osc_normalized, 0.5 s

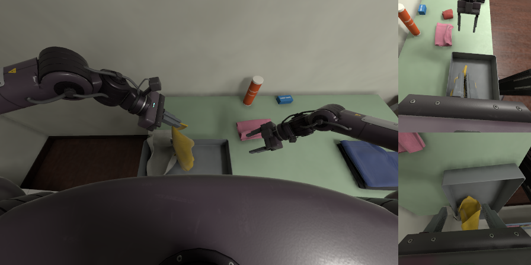R 365 -242 232, 0 62 -79, -100 -1 0, 74. L 362 76 415, 1 -65 -76, -100 -1 0, 3. Base. Head 0 62. Camera 119 -1 805, 47 0 -88, 0 -100 0

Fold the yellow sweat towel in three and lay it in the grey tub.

[0.030, 0.200, 0.040, 0.453, 0.010, 0.005, -0.64, 0.000, 0.000, 0.000, 0.000, 0.000, 0.000, 1.00, 0.000, 0.000, 0.000, 0.000, 0.000]
